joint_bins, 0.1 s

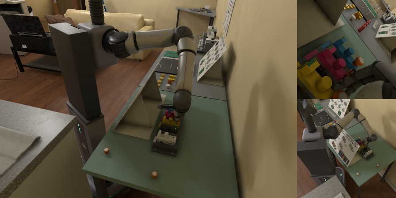R joints 110 45 -70 104 -95 89 5, 138 -478 905, -2 -1 -100, 86 51 -2, 13, tips 12 24 104, 22 48 105, 5 51 104, -9 36 47. Torso joints 828. Base. Camera -425 -857 1465, 58 60 -56, 73 -69 2

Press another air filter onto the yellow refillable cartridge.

128 127 127 129 128 129 128 43 128 124 129 129 130 128 128 130 128 128 128 128 128 128 128 128
